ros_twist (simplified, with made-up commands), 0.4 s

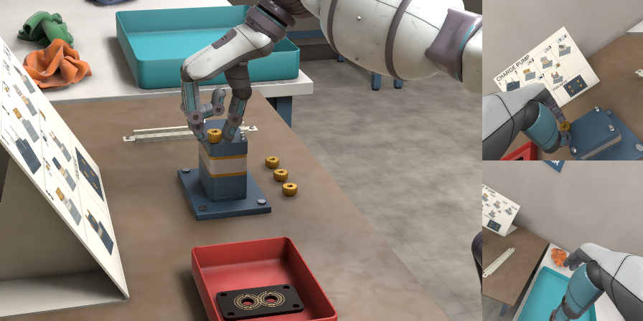R 545 -429 445, 0 0 -100, 100 0 0, 119, tips 21 -14 152, 30 130 154, 6 130 155. L 725 210 133, 0 2 -100, -99 -13 0, 7, tips 22 -37 153, 24 -75 155, 9 -54 85. Camera 837 1342 585, -12 -91 -40, -99 13 1

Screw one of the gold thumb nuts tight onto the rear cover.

right_twist: {linear: {x: 0.000, y: 0.000, z: 0.000}, angular: {x: 0.00, y: 0.00, z: 0.00}}
right_gripper: {position: 0.119}
right_thumb: {thumb_x: 0.000, thumb_y: 0.000, thumb_z: 0.000}
right_index: {index_x: 0.000, index_y: 0.000, index_z: 0.000}
right_middle: {middle_x: 0.000, middle_y: 0.000, middle_z: 0.000}
left_twist: {linear: {x: 0.006, y: -0.006, z: -0.001}, angular: {x: -0.02, y: 0.01, z: -1.56}}
left_gripper: {position: 0.000}
left_thumb: {thumb_x: 0.000, thumb_y: -0.003, thumb_z: 0.000}
left_index: {index_x: 0.001, index_y: 0.005, index_z: 0.000}
left_middle: {middle_x: 0.000, middle_y: -0.003, middle_z: -0.011}
